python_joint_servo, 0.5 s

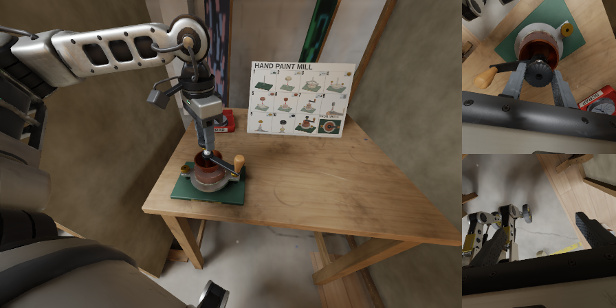R joints 17 130 -23 131 121 -66 20, 269 -380 155, 0 0 -100, 0 -100 0, 110. L joints 111 58 -95 118 -74 96 -153, 373 226 175, 0 0 -100, 54 84 0, 41. Torso joints 374. Base. Head 25 42. Camera 116 35 414, 67 31 -67, 42 -91 0
right.servo_j([0.305, 2.272, -0.393, 2.282, 2.103, -1.156, 0.347])
right.gripper.move(0.110)
left.servo_j([1.933, 1.015, -1.658, 2.055, -1.299, 1.675, -2.666])
left.gripper.move(0.041)
torso.move(0.374)
base.move(0.000, 0.000, 0.000)
head.move(0.435, 0.736)

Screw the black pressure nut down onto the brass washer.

right.servo_j([0.306, 2.272, -0.393, 2.281, 2.105, -1.157, 0.346])
left.servo_j([1.953, 1.010, -1.683, 2.055, -1.294, 1.662, -2.167])
left.gripper.move(0.048)
head.move(0.434, 0.736)
